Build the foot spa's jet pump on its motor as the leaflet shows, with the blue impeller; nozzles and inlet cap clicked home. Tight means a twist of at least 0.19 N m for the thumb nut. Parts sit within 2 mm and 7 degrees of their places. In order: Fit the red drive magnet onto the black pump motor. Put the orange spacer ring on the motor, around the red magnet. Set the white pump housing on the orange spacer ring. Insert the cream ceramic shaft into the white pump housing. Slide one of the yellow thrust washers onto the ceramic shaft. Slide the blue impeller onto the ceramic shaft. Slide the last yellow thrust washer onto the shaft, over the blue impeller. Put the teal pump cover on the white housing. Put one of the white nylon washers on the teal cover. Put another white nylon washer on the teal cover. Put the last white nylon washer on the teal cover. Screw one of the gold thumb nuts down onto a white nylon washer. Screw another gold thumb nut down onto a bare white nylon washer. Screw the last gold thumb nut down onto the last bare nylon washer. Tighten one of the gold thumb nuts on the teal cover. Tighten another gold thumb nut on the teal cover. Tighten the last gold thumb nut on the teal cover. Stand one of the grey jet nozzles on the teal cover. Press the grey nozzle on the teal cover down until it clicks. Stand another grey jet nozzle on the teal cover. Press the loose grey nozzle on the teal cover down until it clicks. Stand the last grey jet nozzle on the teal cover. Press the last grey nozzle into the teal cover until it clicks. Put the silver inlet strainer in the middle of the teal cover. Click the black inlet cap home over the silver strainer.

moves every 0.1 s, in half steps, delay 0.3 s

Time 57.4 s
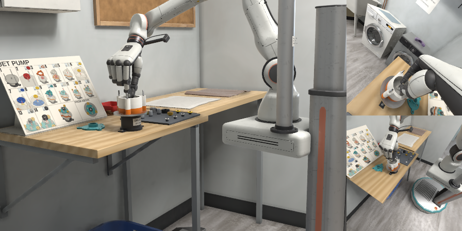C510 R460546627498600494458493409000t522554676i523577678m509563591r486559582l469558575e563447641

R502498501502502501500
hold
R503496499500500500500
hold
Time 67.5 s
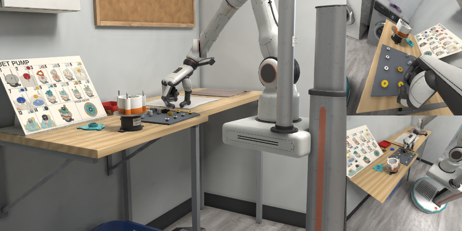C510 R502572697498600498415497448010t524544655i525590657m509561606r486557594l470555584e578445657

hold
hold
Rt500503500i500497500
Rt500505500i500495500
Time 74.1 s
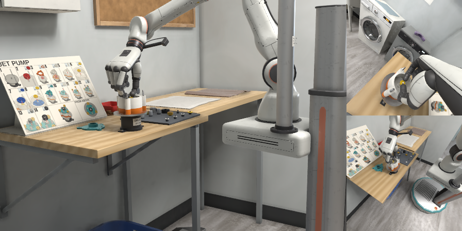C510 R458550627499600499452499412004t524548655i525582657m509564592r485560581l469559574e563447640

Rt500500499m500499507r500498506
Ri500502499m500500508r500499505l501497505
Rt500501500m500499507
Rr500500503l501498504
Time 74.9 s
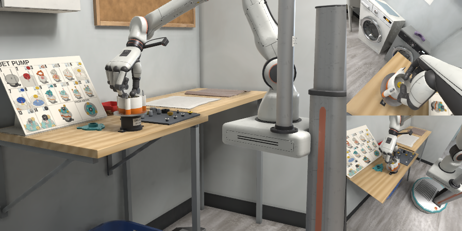C510 R458550627499600499452499412007t524546655i525587656m509562602r486558589l470555580e563447640

R502474501m500500501l500500502
R502454501r500499502
R503436499
R504434500
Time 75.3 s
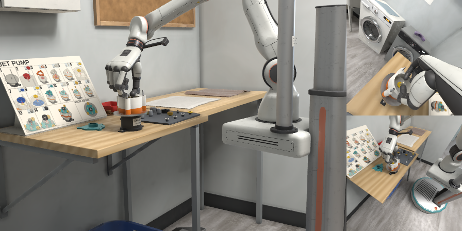C510 R458549627499600499452499412007t524546655i525587656m508562604r486558592l470555583e564446640

R504446500
R502468501m500500501
R500484500
hold
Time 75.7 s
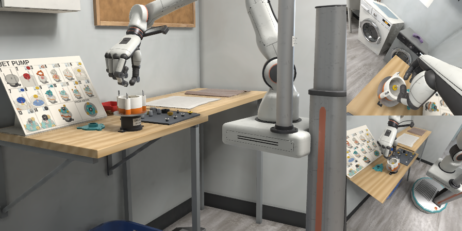C510 R458536627499600500452499412007t524546655i525587656m509562605r486557594l470555584e568445639

hold
hold
R502494519500504500500t500495500i499505500
R498494541500508500500
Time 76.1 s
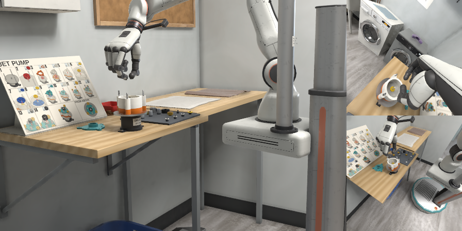C510 R458533627499600499452499412007t524546655i525587656m509561605r486557594l470555584e568445639

R495510566500514500500
R494532583500518500500
R494540592498518499500
R493540594500518500500
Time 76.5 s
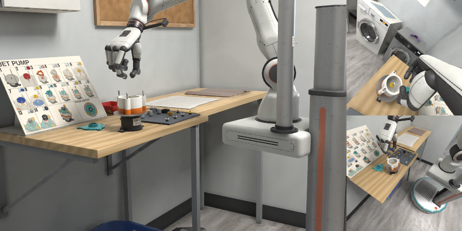C510 R457534635499600500447499415014t524542655i525592657m509562606r486557594l470555584e568445641

R492540593501518503500
R494540592501518503500
R494540592502520501500
R493538594502520501500
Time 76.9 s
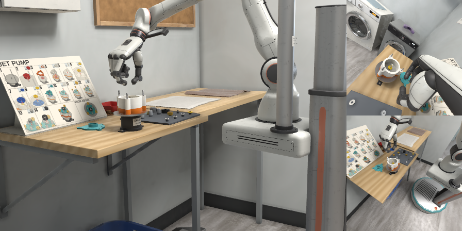C510 R455543656499600498435498424014t524541655i524592657m509562606r486557594l470555584e564448647

R492538593502518501500
R493538594502518501500
R493540594502520501500
R493540594501520503500
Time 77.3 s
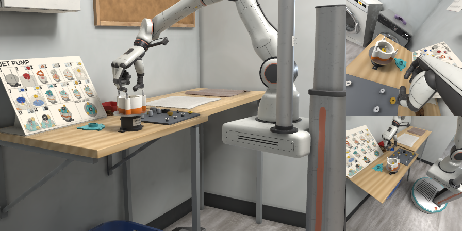C510 R453552677499600498425498434014t524541655i524592657m509562606r486557594l470555584e559452655

R492538591501518503500
R492538591504518502500
R492538591504518502500
R493538585501518503500
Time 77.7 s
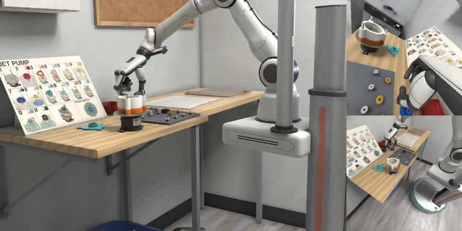C510 R451561697499600497416497446014t524541655i524592657m509562606r486557594l470555584e554458665

R496534560501514503500
R498530532
R500518513504502502500
R499506502
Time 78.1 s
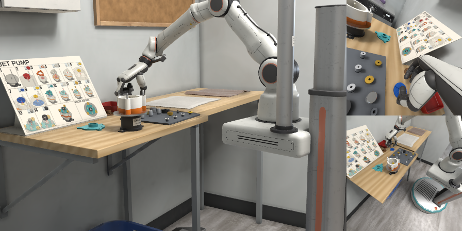C510 R450570715499600496410497457014t524541655i524592657m509562606r486557594l470555584e550465674

hold
hold
hold
hold
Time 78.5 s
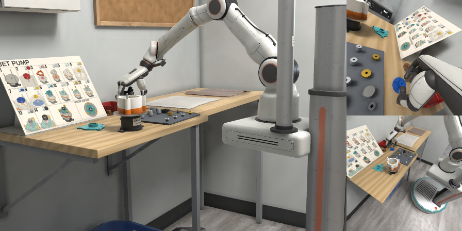C510 R450573717498600498410497457014t524541655i524592657m509562606r486557594l470555584e549466675

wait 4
R503510499
R503520499
R503522499
R503516499
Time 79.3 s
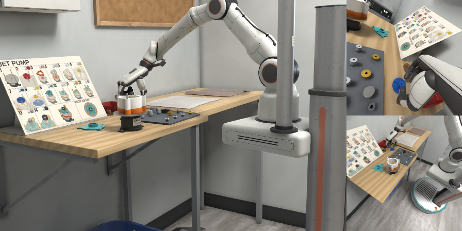C510 R449574717498600498410497457014t524541655i524592657m509562606r486557594l470555584e549467675

R503508499
R501502498
hold
hold
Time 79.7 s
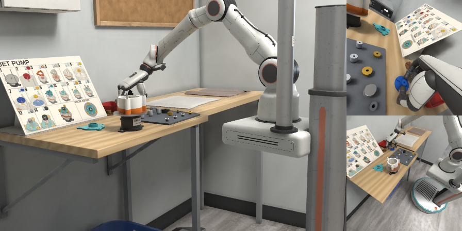C510 R450578717498600498410497457014t524541655i524592657m509562606r486557594l470555584e548468676

Rt500506500i500497500
Rt500508500i500495500
Ri500495500
Rt500502500i501495500
Rt500496499i500499499
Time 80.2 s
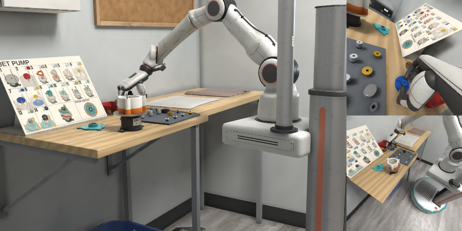C510 R449578716498600498410497457010t524544655i525591657m509562605r486557594l470555584e548468676

Rt500499498i500497498m500500499r500500498l501501499
Rt501502498i501496498m500500495r500500496l501501496
Rt501506498i501493498r500500496
Rm500500495r500500496l501501496
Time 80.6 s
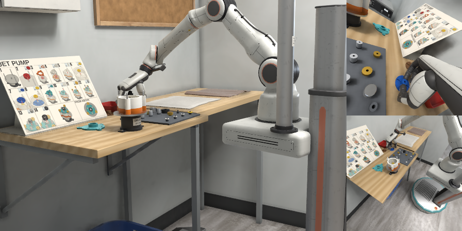C510 R449578716498600498410497457007t524546655i525587657m509561605r486557594l470555584e548468676

Rm500500496r500500496l501501496
Rt500504499i501496499m500500496r500501496
Rt500503499i500497499m500500496r500501496l500501497
Ri500498499m500500496r500501497l500501497
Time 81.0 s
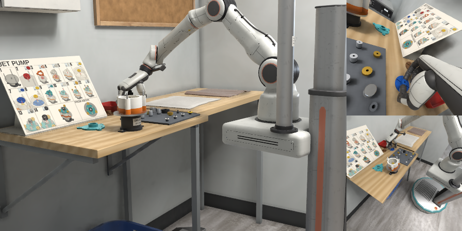C510 R449578716498600498410497457006t525546654i525586656m509561599r486557589l470557579e548468676

Rm500501498r500502498l500501499
R503496499
R504480497m500501501l500500501
R504460491
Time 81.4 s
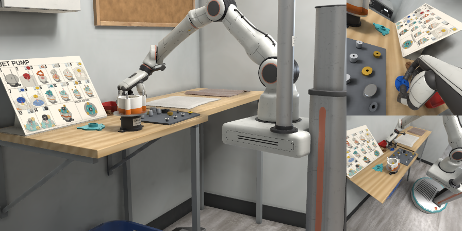C510 R449578716498600498410497457006t525546654i525586657m509562594r486558584l470558575e548468676

R505446460502492501500
R510444427500484500500
R512450408500482500500i501497499m500500499
R513454398500480500500t500504498i501496498m500500498r499501498l500500499
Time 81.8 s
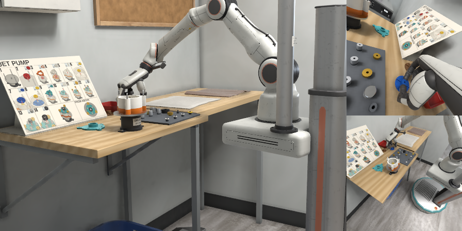C510 R450572715498600498410497457007t525546654i525586656m509563594r486559584l469558576e550464673

R512456395499478497500t500505498m500501497r499501497l500501498
R512458395497478496500i500495498m500501497l500501497
R513458396496478498500t500506498m500501497r500501498
R513456396498480499500i501495498
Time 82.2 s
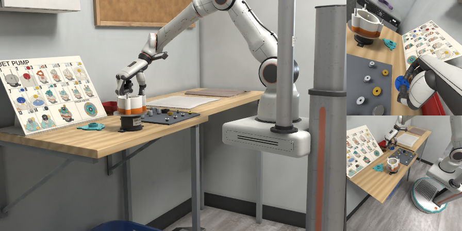C510 R452562694497600499417497444007t525546654i525586656m509563593r486560582l469558575e555455662

R513456396498480499500i501494498r500501499
R513458396498478499500
R513458398496478498500
R513456396496478498500
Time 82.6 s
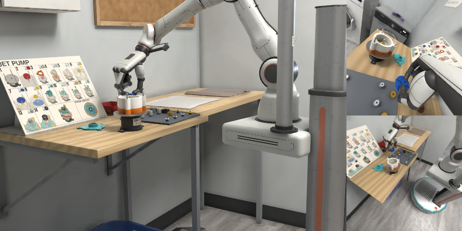C510 R454553671498600499427498432007t524546655i525586656m509564589r486561580l469559573e561450652

R513456396498478499500
R513460396498480499500
R514476400496480498500
R514496409496482498500
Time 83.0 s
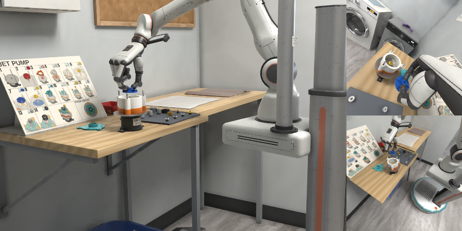C510 R456544648499600498439498421007t524546655i525585657m509564589r486561580l469559573e565446644

R508520446498488499500
R504534482
R503528499
R502510501
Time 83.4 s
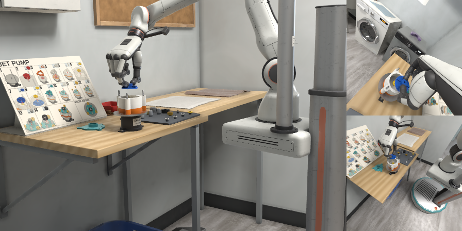C510 R459541628500600498451498413007t524546655i525585657m509564589r486561580l469559573e566445640

hold
Ri501496498
Rt500504499i500497499m500499501r500500501l501500501
Rm500499503r500499502l501499502
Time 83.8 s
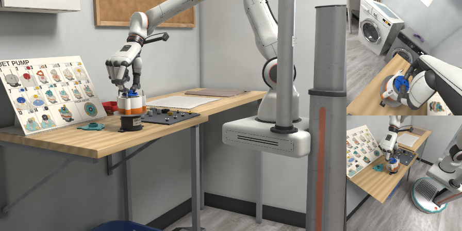C510 R459546627500600497452498412007t524546655i525585657m509564589r486561580l469559573e565446640

Rm500499504r500499503
R502500501l501499502
R502502501503500499500
R502502501
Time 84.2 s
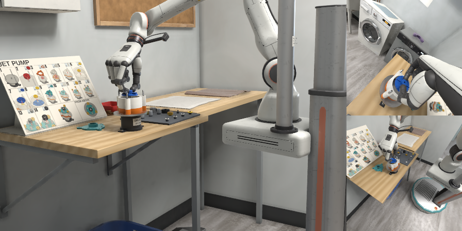C510 R459546627500600497452498412006t524546655i525585657m509563592r486560582l469558575e565446640

R503504499m500500501r500499501
R504508502
R504512502t500504498m500500501
R504518502i501496498r500501499
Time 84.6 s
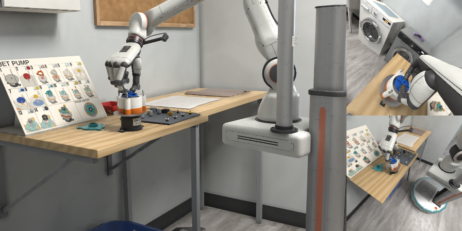C510 R459546627500600498452499412006t524546655i525585657m509563594r486559584l470558576e564446640

R503514499t501505498m500500499l500500499
R503504499m500500498r500501498l500501499
Rt500504498
Ri500497499r499500500l501500500
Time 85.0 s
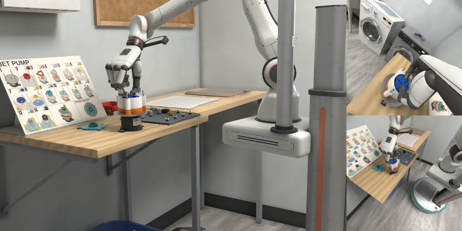C510 R459550627501600498452499412006t524546655i525586657m509563594r486560583l469558576e563447640

Rm500500501l501499501
R502498501t500503499i500498499r500500501
Rt500501500i500499500r501500500l500501500
Rt500499500i500501500m500500499
Rt500498500r500500499
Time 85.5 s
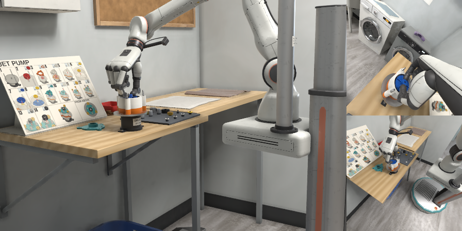C510 R459550627500600498452499412006t524547655i525586657m509563593r485560583l469558575e563447640

Rt500498500i500502500
Rt500498500i500503500m500500502r500500501l500499501
Rm500499507r500500504l501497504
Rm500500508r499500505l500499504
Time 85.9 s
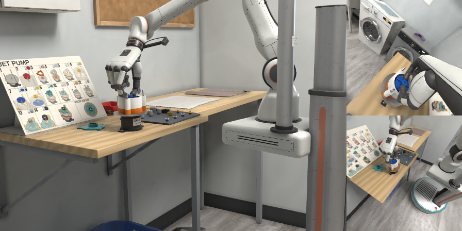C510 R459550627500600498452499412008t524545655i525587657m509563592r486560583l469559575e563447640

Rm500500508r499501505l500501504
Rm500500506r500500503l500500504
Rm500500503r500500503
Rm500500502
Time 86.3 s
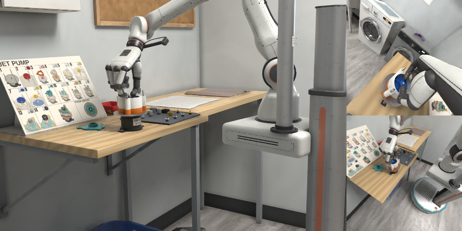C510 R459550627500600498452499412011t524543655i525589657m509562600r486560587l469557579e563447640

R502496501r500499502l501499502
R504476500
R506458505r500499501
R520456527500504500500r500499501
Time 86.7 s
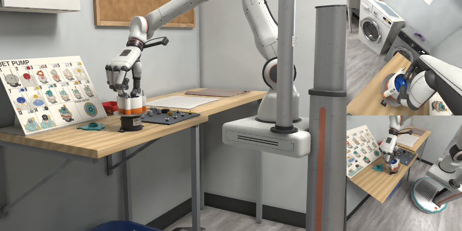C510 R459550627500600498452499412011t524543655i525590657m509562605r486559591l469556583e563447640

R534472554500508500500r500499501
R547498570500510500500r500499501
R551522579500510500500r500499501
R554532583501510498500
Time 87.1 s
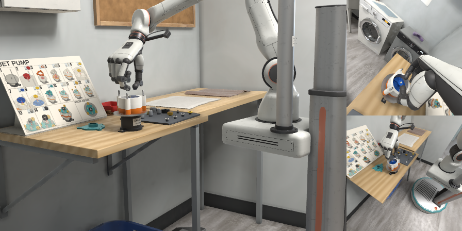C510 R463542633500600499449499414011t524543655i525590657m509562605r486558593l470556584e570444640

R555530581501510498500
R558530578500512500500
R563530578500512500500
R566532575501510498500
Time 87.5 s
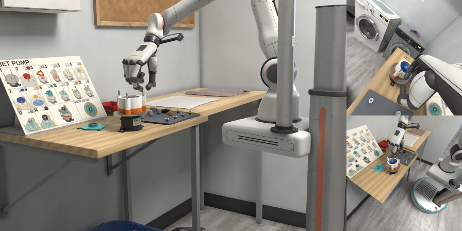C510 R474548650499600498442498418011t524543655i525590657m509562605r486557594l470556584e576443643

R569532570501510498500
R572530567501512498500
R575530566501512498500
R579532563502512496500
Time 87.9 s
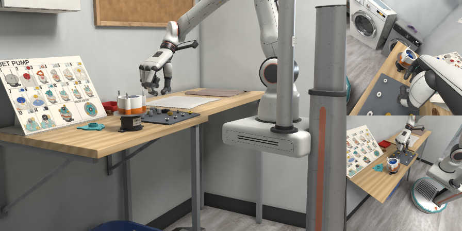C510 R488555667498600497435496424011t524543655i525590657m509562605r486557594l470556584e580442645

R578532561504510497500
R577536558503510499500
R570540553501510498500
R546542535
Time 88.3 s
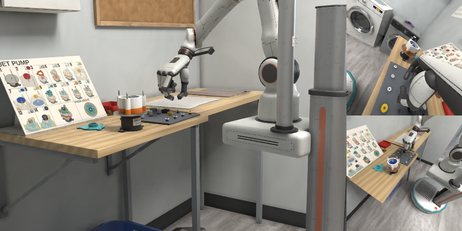C510 R504561680497600497428496430011t524543655i525590657m509562605r486557594l470556584e585442646

R520540514502502496500
R505526503
R503510499
hold
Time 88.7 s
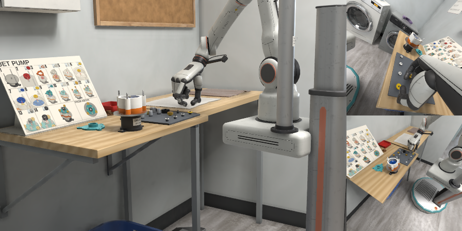C510 R514570688497600497425495434011t524543655i525590657m509562605r486557594l470556584e584443651

hold
hold
R502512501
R502524501
